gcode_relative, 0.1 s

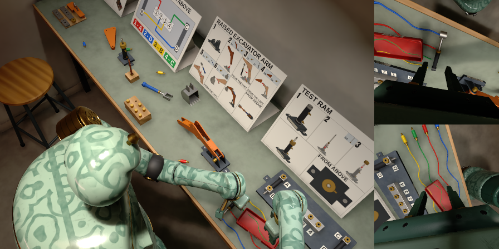R 516 -195 137, 1 -16 -99, -99 -10 1, 50. L 452 -10 81, 20 8 -98, -38 93 0, 44. Base. Camera 123 -357 1267, 21 50 -84, 92 -40 0

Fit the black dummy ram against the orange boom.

T2 G91 G1 X0.9 Y0.3 Z-18.6 A0.1 B0.0 C-0.5 S35.6
M100 (base) -0.1 0.4 0.0
